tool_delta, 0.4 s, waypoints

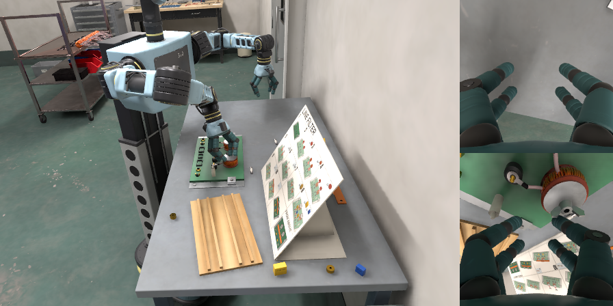R -48 632 1008, 27 90 -34, 77 0 63, 36, tips 18 -25 131, 19 27 131, -19 25 131, -19 -25 131. L 127 563 1440, 0 100 0, -95 0 -31, 56, tips 18 36 131, 19 -36 131, -19 -36 131, -19 35 131. Base. Camera 713, -3 53 85, 100 6 0

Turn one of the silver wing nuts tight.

R519541490500500500498t500501500i500498499m500500500r500501500 L500499501500500500501t500500500i500499500m500500500r500500500 B500500500
